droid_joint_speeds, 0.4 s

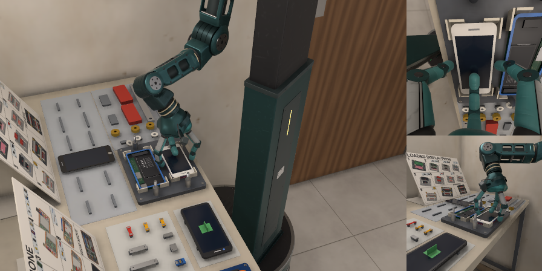R joints -86 7 82 35 -107 65, 43 303 29, 0 0 -100, 90 43 1, 60, tips 0 -52 152, 45 26 152, 9 -5 134. Torso joints 825. Base. Camera -661 1200 1030, 43 -64 -63, -82 -58 3

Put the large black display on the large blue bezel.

[0.11, 0.01, 0.19, 0.07, -0.08, 0.24, 0.59, 0.000, 0.000, 0.000, 0.000, 0.000, 0.000, 0.000, 0.000, 0.000, 0.000, 0.000, 0.000, 0.000]
